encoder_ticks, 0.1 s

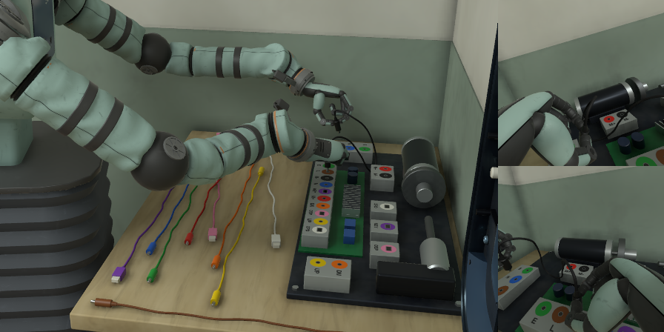R joints 51 9 -48 61 23 -39 106, 609 81 919, 19 72 -66, 97 -26 0, 3, tips 15 27 91, 16 47 92, 5 37 53. L joints 42 33 -23 62 86 -41 9, 653 202 951, 19 -56 -81, -95 9 -29, 3, tips 14 -27 91, 16 -47 92, 5 -38 53. Torso joints 331. Base. Camera 312 -1220 1484, 9 91 -40, 100 -10 1
2626,2153,1498,2743,2315,1603,3254,3,15,27,91,16,47,92,5,37,53,2524,2427,1782,2757,3031,1576,2152,3,14,-27,91,16,-47,92,5,-38,53,331,0,0,2048

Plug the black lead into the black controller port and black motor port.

2628,2151,1496,2736,2314,1603,3252,0,17,46,79,20,29,78,5,38,53,2525,2427,1782,2756,3030,1577,2152,0,17,-46,79,19,-29,79,5,-38,53,331,0,0,2048
